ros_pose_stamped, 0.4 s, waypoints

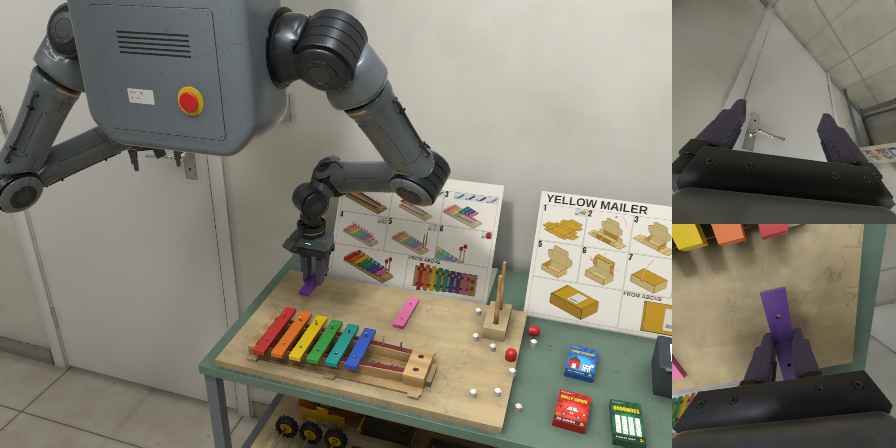R 298 -82 83, 0 1 -100, 2 100 1, 25. L 348 365 313, 39 27 -88, -57 82 0, 94. Base. Camera -972 -651 944, 83 33 -46, 36 -93 -3
right_pose: {position: {x: 0.2984, y: -0.0818, z: 0.0829}, orientation: {x: 0.010, y: 1.000, z: 0.003, w: 0.002}}
right_gripper: {position: 0.0247}
left_pose: {position: {x: 0.3479, y: 0.3651, z: 0.3132}, orientation: {x: -0.287, y: 0.926, z: 0.075, w: 0.235}}
left_gripper: {position: 0.0940}
base: {forward: 0.0000, left: 0.0000, turn_left: 0.000}

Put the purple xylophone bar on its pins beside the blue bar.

right_pose: {position: {x: 0.1938, y: -0.2028, z: 0.0981}, orientation: {x: 0.005, y: 1.000, z: -0.002, w: 0.000}}
right_gripper: {position: 0.0000}
left_pose: {position: {x: 0.3476, y: 0.3650, z: 0.3131}, orientation: {x: -0.288, y: 0.926, z: 0.075, w: 0.234}}
base: {forward: -0.0001, left: 0.0000, turn_left: 0.000}
